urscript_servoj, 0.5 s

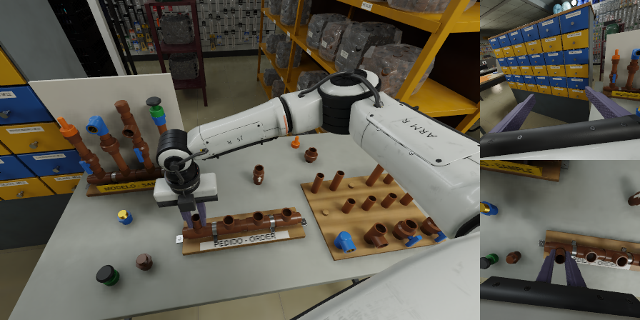R joints 86 17 -105 91 -94 75 91, 445 -39 95, 0 0 -100, -27 -96 0, 24. L joints -38 21 40 134 -141 29 1, 416 485 243, 96 20 -21, 21 -98 0, 128. Torso joints 395. Base. Head -24 45. Camera 144 -33 606, 65 -29 -71, -41 -91 0
servoj([1.5088, 0.2954, -1.8256, 1.5941, -1.6441, 1.3012, 1.5915]) # right
rq_move(207) # right
servoj([-0.6648, 0.3619, 0.6946, 2.3301, -2.4640, 0.5103, 0.0138]) # left
rq_move(0) # left
set_torso([0.395])
set_base([0.000, 0.000, 0.0000])
set_head([-0.4173, 0.7864])

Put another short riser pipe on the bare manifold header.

servoj([1.5290, 0.3060, -1.8122, 1.6133, -1.6287, 1.3187, 1.5951]) # right
rq_move(164) # right
set_base([0.000, 0.000, -0.0002])
set_head([-0.4150, 0.7848])
